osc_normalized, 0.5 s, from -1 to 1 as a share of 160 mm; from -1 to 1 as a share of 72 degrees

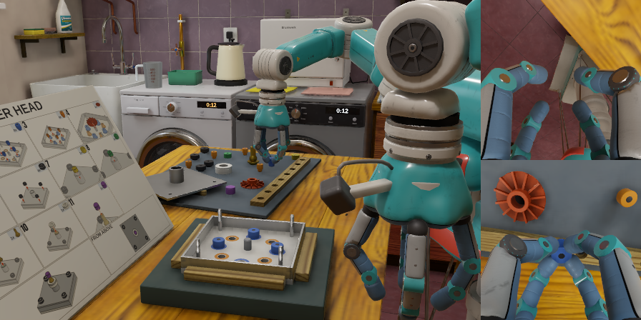R 299 -437 66, 1 0 -100, -94 -33 -1, 12, tips 0 -12 122, 13 0 121, 0 14 122, -13 0 121. L 379 301 146, 1 0 -100, 88 -47 1, 38, tips 0 25 123, 25 0 123, 0 -26 123, -25 0 123. Base. Camera 606 666 383, -20 -94 -27, -98 21 -1

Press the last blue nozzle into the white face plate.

[0.214, 0.547, 0.247, 0.000, 0.000, 0.000, 1.00, 0.000, -0.037, 0.033, 0.050, 0.000, 0.057, 0.000, 0.050, 0.056, -0.049, 0.000, 0.051, 0.000, 0.000, 0.000, 0.000, 0.000, 0.000, 0.40, 0.000, 0.000, 0.000, 0.000, 0.000, 0.000, 0.000, 0.000, 0.000, 0.000, 0.000, 0.000, 0.000, 0.000, 0.000]
